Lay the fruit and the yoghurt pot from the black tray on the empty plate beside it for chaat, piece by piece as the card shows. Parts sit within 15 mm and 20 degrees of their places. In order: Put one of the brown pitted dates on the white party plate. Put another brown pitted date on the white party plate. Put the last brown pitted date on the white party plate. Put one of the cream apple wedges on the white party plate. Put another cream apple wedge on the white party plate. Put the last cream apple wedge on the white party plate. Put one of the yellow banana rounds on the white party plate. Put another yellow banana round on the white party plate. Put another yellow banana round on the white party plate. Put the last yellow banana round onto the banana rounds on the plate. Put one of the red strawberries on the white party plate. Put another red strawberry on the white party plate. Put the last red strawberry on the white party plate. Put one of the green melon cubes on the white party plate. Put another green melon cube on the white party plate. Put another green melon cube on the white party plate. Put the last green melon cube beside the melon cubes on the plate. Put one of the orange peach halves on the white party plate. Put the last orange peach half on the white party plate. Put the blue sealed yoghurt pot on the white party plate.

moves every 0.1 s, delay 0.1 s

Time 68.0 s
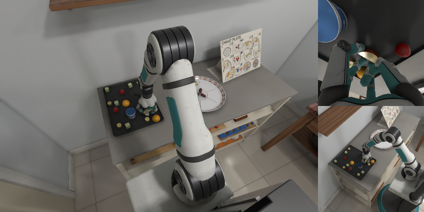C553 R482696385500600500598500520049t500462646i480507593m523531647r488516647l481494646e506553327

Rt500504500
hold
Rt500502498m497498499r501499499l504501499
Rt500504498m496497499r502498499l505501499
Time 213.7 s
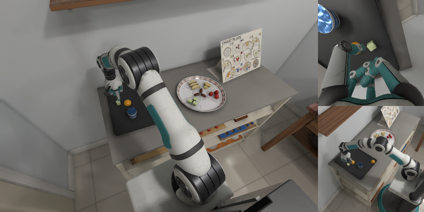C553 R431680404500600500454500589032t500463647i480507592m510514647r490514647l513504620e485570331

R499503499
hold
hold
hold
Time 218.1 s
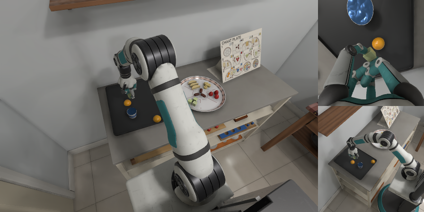C553 R456677405500600501446499584017t500472647i480507592m507508648r494509647l513504620e496560329

R555499500499494500500
R555499500499494499500
R554499499500495499500
R554499499500495500500
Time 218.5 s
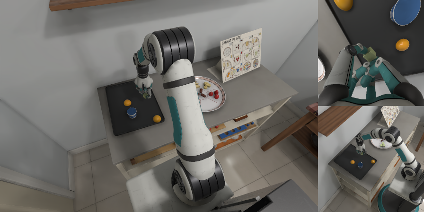C553 R480677405500600500438500579017t500472647i480507592m507508648r494509647l513504620e507554328

R554499499500494500500
R554500499500494499500
R554499499500494499500
R554499500500494499500
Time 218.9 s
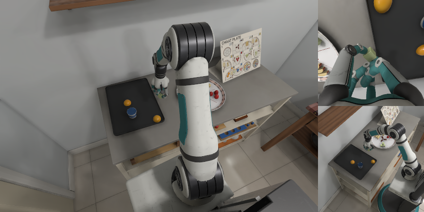C553 R501677405499600500433500574017t500472647i480507592m507508648r494509647l513504620e517551327

R554499500500495500500
R553499499500495500500
R554500499500495499500
R554500499500495499500
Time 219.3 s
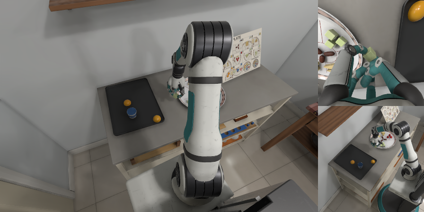C553 R527677405499600500426499567017t500472647i480507592m507508648r494509647l513504620e527550326

R552500499500495499500
R546504499500496499500
R538510499500497500500
R522518499
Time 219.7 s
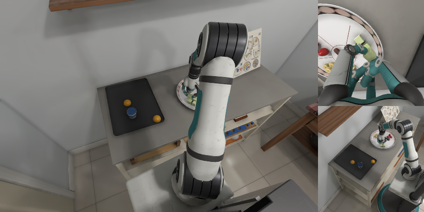C553 R547678405500600500422500562017t500472647i480507592m507508648r494509647l513504620e536551327

R506523499
R499519499501500499500
R499511499
R500504498
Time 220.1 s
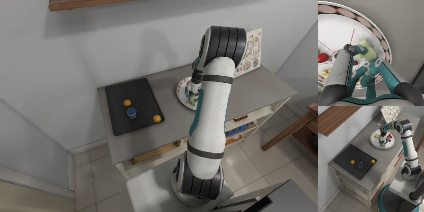C553 R553688405500600500421500561017t500472647i480507592m507508648r494509647l513504620e539555331

hold
R500499499
hold
hold
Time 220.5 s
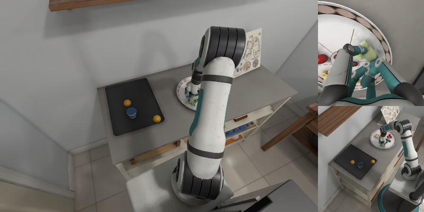C553 R553688405500600500421500561017t500472647i480507592m507508648r494509647l513504620e539555332

hold
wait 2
R499500499
hold
R499499499
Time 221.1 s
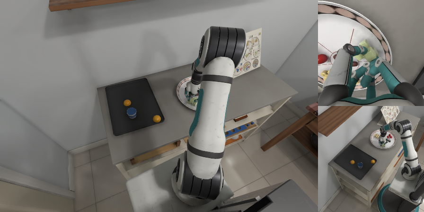C553 R552688405500600500421500561017t500472647i480507592m507508647r494508647l513504620e539555332

hold
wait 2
Rt500492500m503505501r496505501
Rt500489499
Rt500489499m503505501
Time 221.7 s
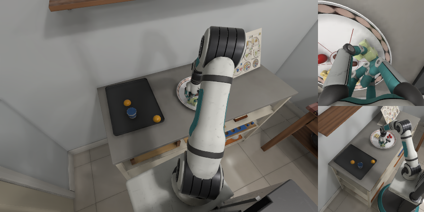C553 R552688405500600500421500561018t500470647i480507592m508509647r494509647l513504620e539555332

Rt500496498m503505500r496505500
Rt500504498r498503499
Rt500507499m501502499r499501499
Rt500505500m500500499
